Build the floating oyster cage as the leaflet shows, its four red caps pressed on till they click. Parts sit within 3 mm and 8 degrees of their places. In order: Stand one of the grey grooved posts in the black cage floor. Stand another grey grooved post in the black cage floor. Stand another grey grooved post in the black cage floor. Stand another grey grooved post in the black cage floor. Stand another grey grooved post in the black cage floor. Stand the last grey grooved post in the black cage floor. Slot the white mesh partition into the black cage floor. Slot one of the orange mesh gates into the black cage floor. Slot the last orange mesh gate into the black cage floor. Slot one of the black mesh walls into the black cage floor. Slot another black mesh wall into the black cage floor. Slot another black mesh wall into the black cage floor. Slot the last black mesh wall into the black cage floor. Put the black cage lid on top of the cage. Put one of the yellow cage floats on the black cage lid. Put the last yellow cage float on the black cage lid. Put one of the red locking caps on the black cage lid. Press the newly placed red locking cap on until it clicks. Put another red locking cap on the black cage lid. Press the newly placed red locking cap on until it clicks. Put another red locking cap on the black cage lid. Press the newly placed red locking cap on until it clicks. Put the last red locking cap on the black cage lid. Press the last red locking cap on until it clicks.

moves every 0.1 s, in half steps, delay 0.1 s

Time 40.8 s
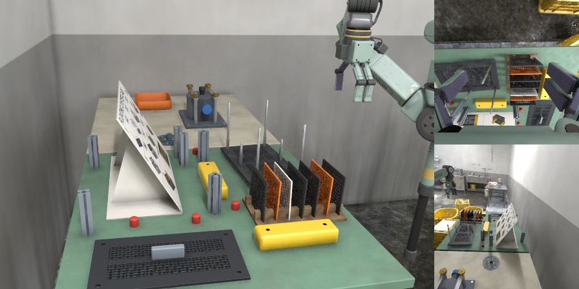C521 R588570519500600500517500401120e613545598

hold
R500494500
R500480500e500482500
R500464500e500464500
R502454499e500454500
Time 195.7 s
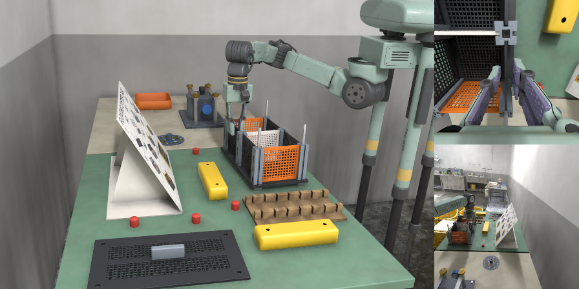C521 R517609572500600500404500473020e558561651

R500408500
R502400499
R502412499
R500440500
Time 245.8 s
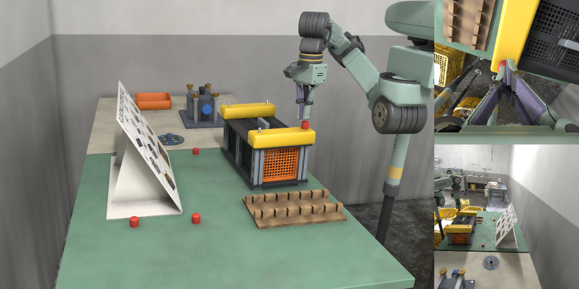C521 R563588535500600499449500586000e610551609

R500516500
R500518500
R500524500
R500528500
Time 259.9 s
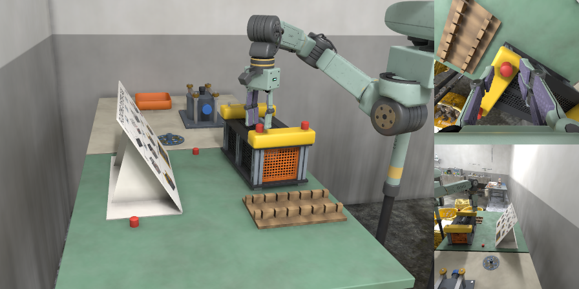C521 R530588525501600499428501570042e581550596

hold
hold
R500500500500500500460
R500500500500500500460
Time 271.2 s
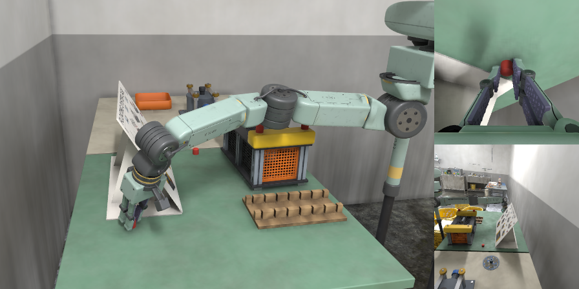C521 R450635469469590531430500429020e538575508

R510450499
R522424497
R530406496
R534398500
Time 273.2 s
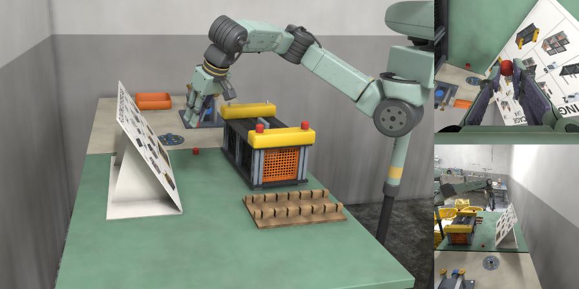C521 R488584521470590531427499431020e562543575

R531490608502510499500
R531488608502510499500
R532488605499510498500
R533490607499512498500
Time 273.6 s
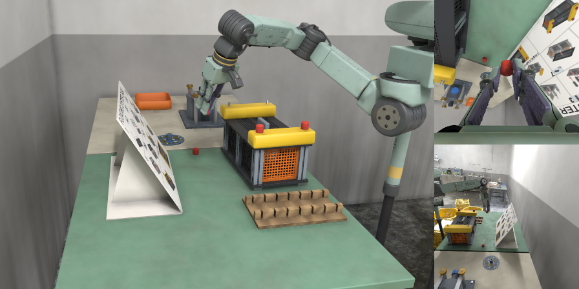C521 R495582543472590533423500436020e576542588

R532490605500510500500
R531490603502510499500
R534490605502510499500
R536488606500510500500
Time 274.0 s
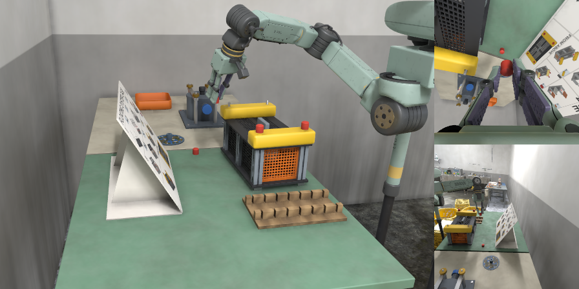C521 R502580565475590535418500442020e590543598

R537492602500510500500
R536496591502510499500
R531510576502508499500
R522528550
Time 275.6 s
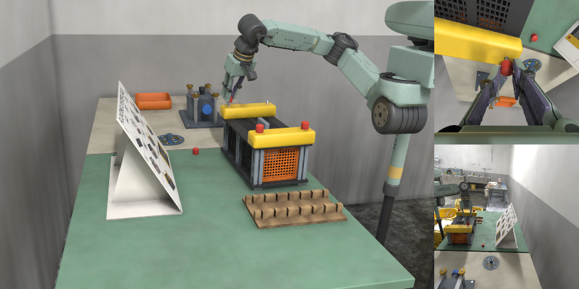C521 R512588591478590537414500450020e605551607

R500514500
R500514500
R500508500
hold
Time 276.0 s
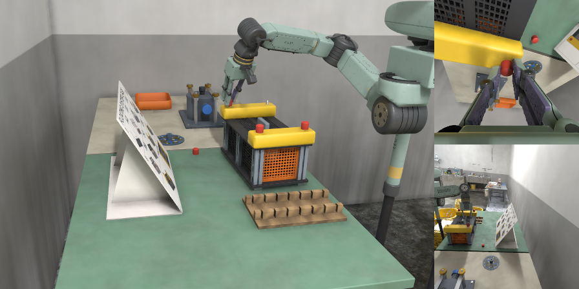C521 R512591591478590537414500450020e605552608

hold
R500502500500500500521
hold
hold
hold
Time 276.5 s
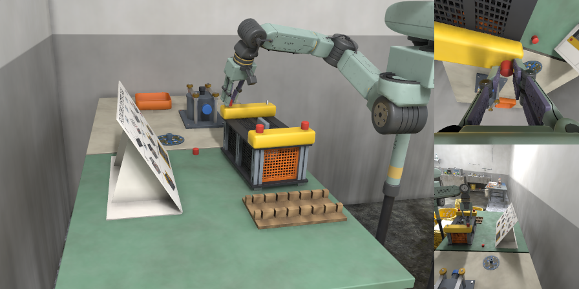C521 R512591591478590537414500450028e605552608

hold
hold
R500492500
R500480500
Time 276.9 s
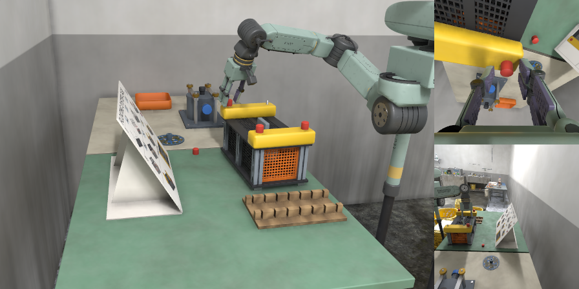C521 R512591591478590537414500450041e605552608

R500476500497500499500
R500480500492500496500
R498488501484500490500
R496496501479500486500
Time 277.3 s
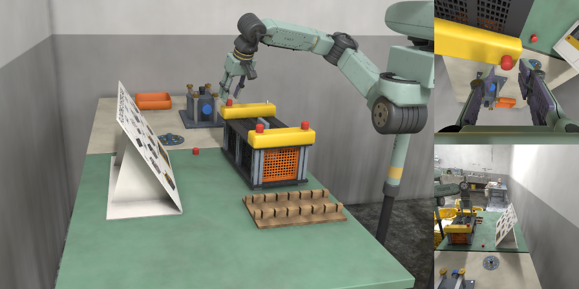C521 R512587591480592534414500450041e604551607

R494500502474498483500
R494502502472500484500
R494502500472500484500
R494502500474500483500
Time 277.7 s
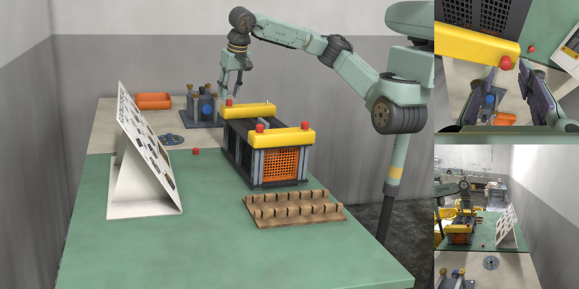C521 R511586591491598515414500450041e598554606

R496502501479500486500e480496492
R498500501487500492500e493484492
R500498500492500496500
hold
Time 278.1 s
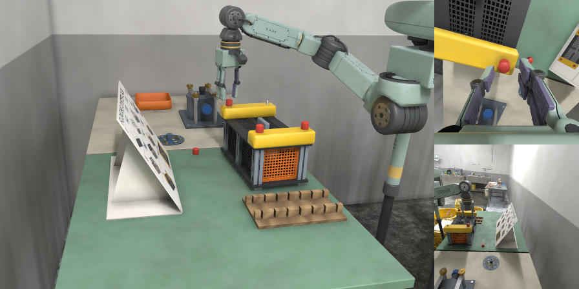C521 R510587591499600501414500449041e595553605

hold
R500500500500500500460
R500500500500500500460
R500500500500500500460
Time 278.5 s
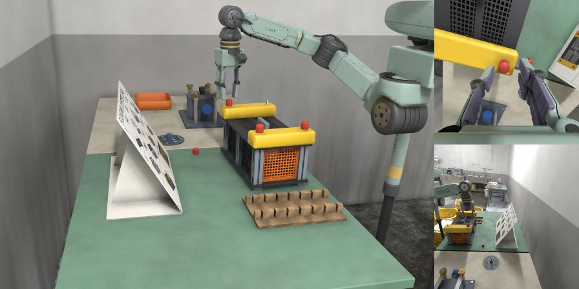C521 R510587591500600500414500449038e595553605

hold
hold
hold
hold
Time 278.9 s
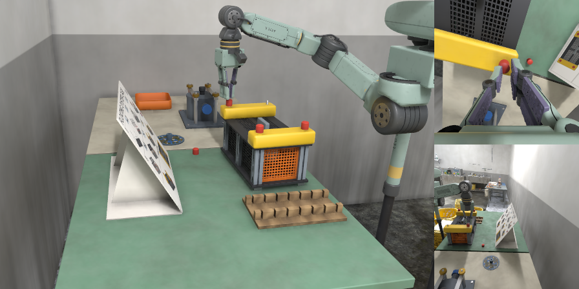C521 R510587591500600500414500449005e595553605

hold
hold
R500506500
R500510500
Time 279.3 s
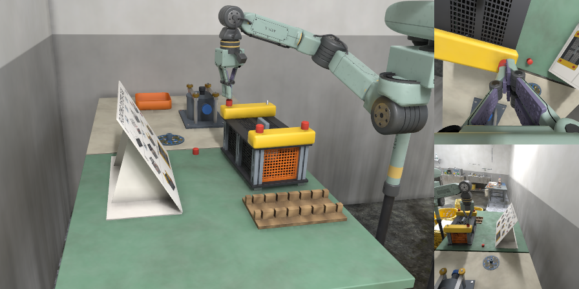C521 R510587591500600500414500449000e595553605

R498514501
R500516500
R500516500
R500522500
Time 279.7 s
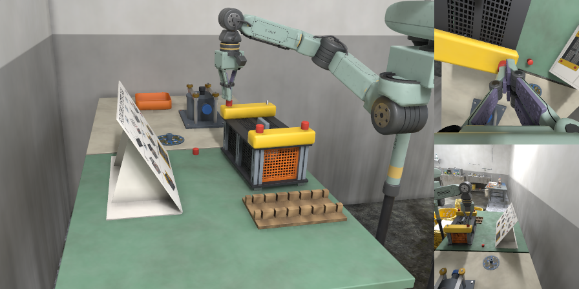C521 R510588591499600500414500449000e596554605

R498528501
R500532500
hold
hold
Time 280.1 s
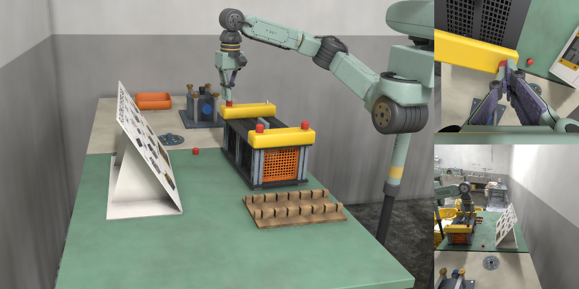C521 R510589591499600501414499449000e596554606

R501520502
R503508503
R505496503
R508486504500500500536
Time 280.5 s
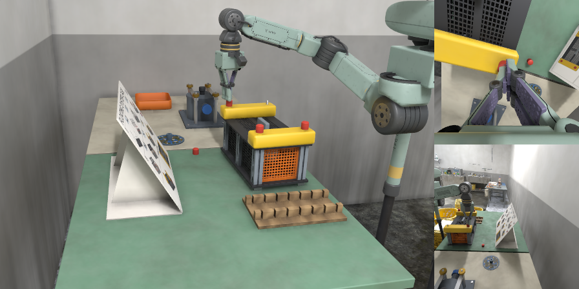C521 R510589591500600500414500449000e596554605

R505484503
hold
hold
hold
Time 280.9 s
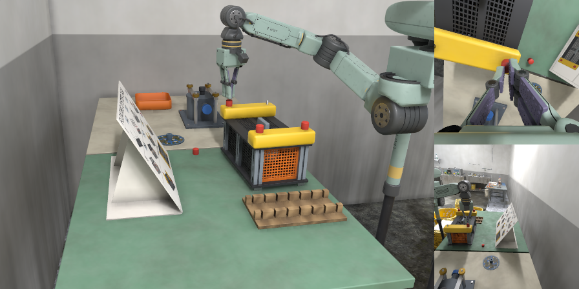C521 R511587592499600500414500449015e596553605

hold
hold
hold
R500502500
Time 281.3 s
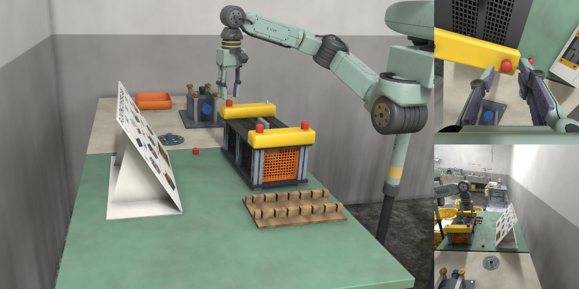C521 R511587592499600500414500449042e596553605

R500512500
R500524500
R500530500
R500526500
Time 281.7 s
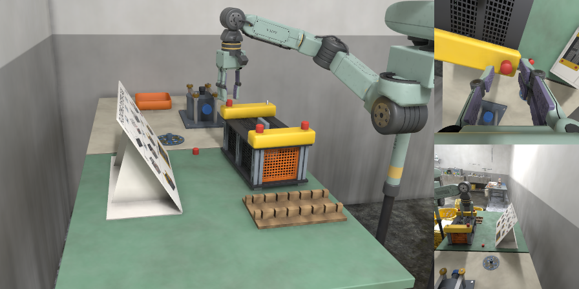C521 R511590592500600500414500449042e597555606

R500516500
hold
hold
R500500500500500500460
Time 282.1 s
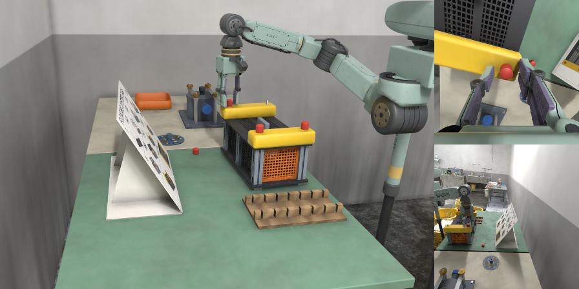C521 R511593592499600500414500449042e597556607

R500500500500500500460
R500500500500500500460
hold
hold
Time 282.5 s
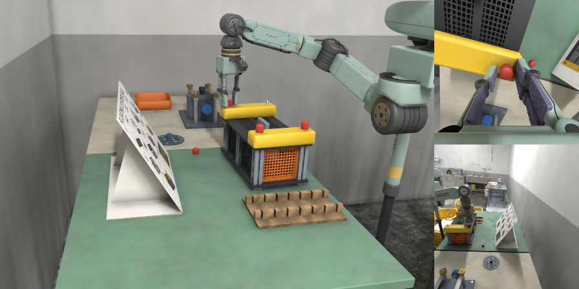C521 R511593592499600500414500449023e597556607

hold
hold
hold
hold
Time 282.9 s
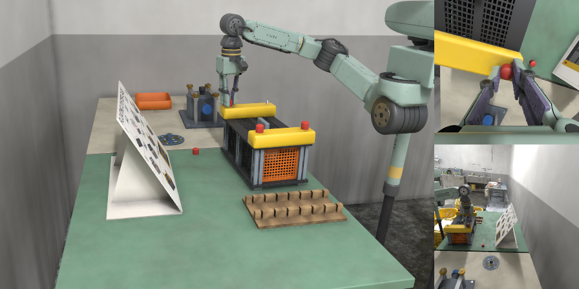C521 R511593592500600501414500449020e597556607

hold
R499498498
R497496499
hold
hold
R500496500500500500522
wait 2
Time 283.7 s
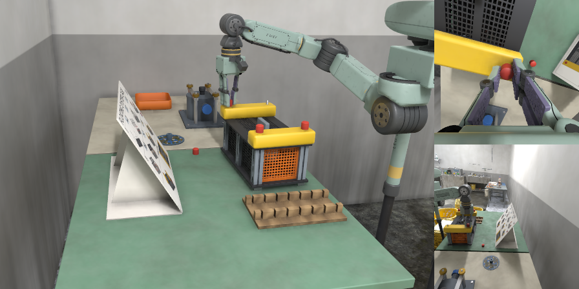C521 R511592592500600501414500449024e597556607

hold
hold
hold
R500494500
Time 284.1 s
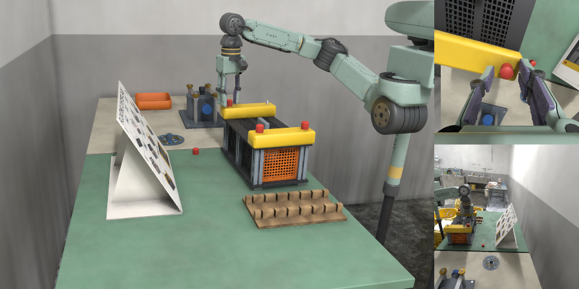C521 R511592592500600501414500449042e597556607

R500482500
R491468499500502500500
R474460498500506500500
R448466496500512500500
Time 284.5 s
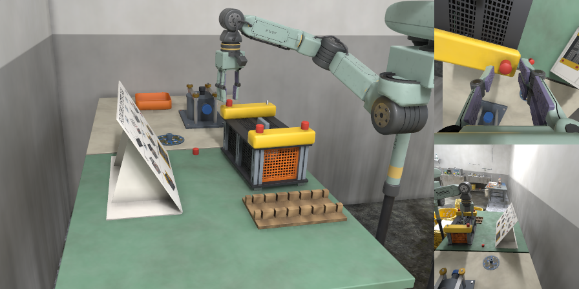C521 R509587592500600500413500451042e594553604

R421478496500520500500
R406498495500524500500
R408516494501524502500
R423536496503520501500
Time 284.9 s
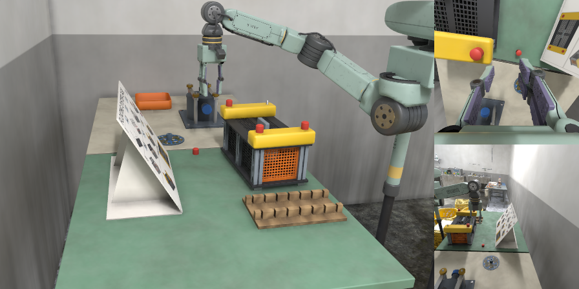C521 R492585591500600500406500465042e577552595

R442556498503516501500
R464576499501510502500
R485590501
R496598501
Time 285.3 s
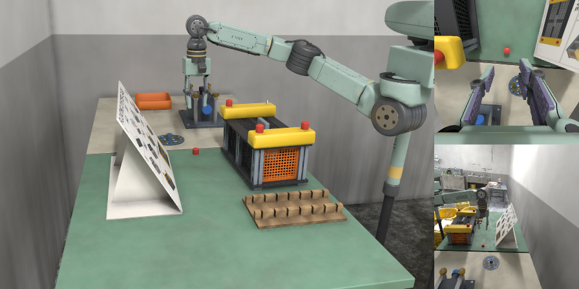C521 R483599591500600500404500473042e571559593

R500604500
R500602500
R500602500
R500586500
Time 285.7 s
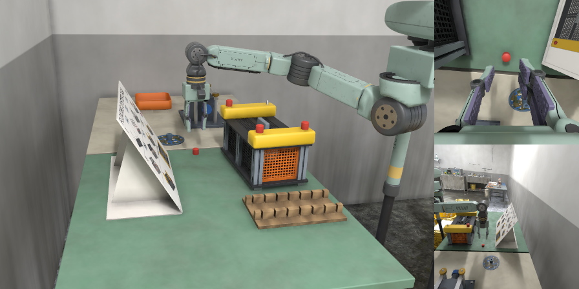C521 R483621591500600500404500473042e573569597

R500558500
R500532500
R500512500
hold
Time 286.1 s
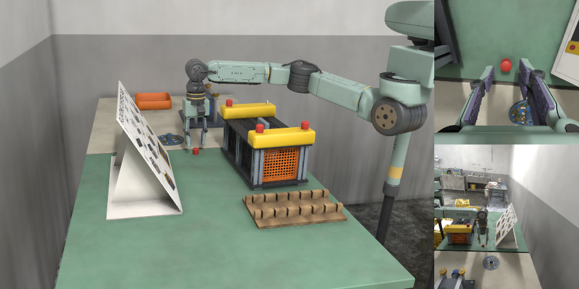C521 R483630590500600500404500472042e573573598

hold
hold
hold
R500498500
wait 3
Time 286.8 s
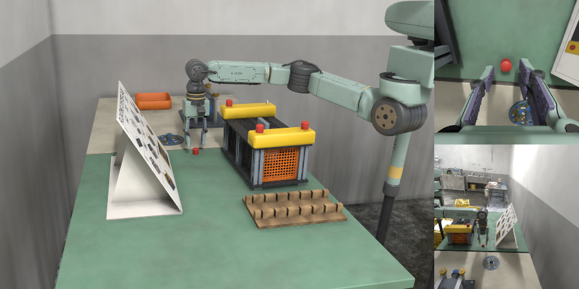C521 R483629590500600500404500472042e573573598

R500516500
R500530500
R500538500
R502534499
R502520499
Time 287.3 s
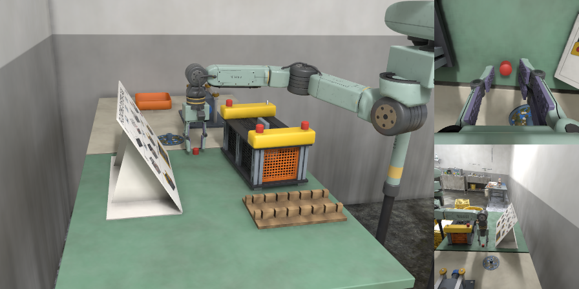C521 R483635590500600500404500473042e573576598

hold
hold
R500500500500500500460
R500500500500500500460
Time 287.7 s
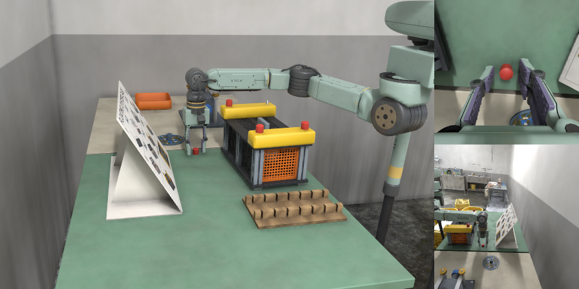C521 R483637590500600500404500473041e573577599

R500500500500500500460
hold
hold
hold
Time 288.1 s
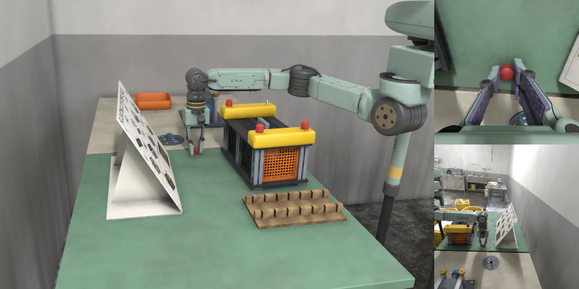C521 R483637590500600500404500473020e573577599

hold
hold
R500492500
R500476500
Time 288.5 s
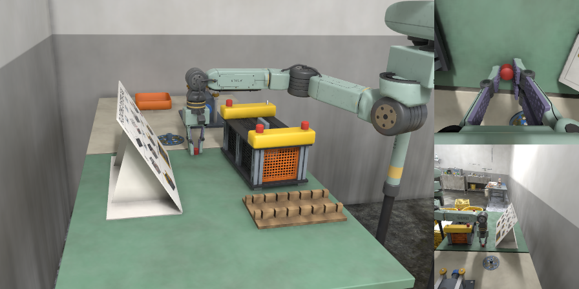C521 R483636590500600500404500473020e573577599

R500448500
R500418500
R500400500
R500390500
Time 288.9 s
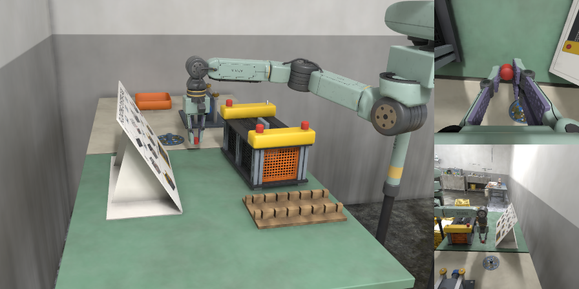C521 R483621591499600500404499472020e573569597

R503390501
R507390502
R515394501
R527400504
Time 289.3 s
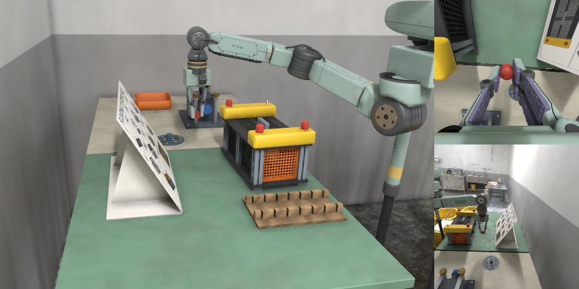C521 R485598591499600500404499472020e573558594

R543416509
R561440512
R578460515
R594474518499500498500
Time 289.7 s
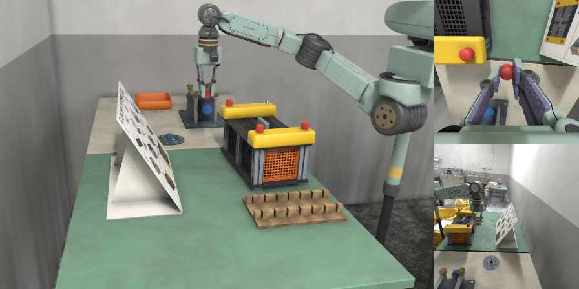C521 R497584593499600501404499473020e583551598

R605482521
R612484521
R611486519
R609486519
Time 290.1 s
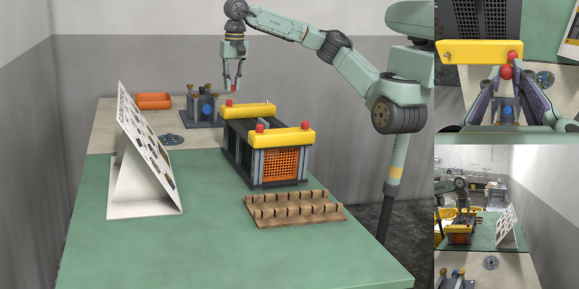C521 R519580597499600501404499472020e604549606

R609492519
R607502520e602506515
R592518517e590512511
R561534512e565512506
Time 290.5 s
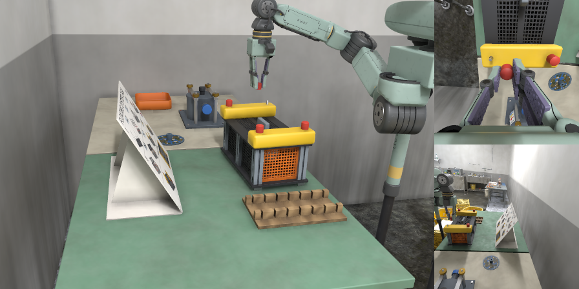C521 R541580600499600501404499472020e625550610

R533540506e544502500
R511532503e522492497
R503520501e510492497
hold
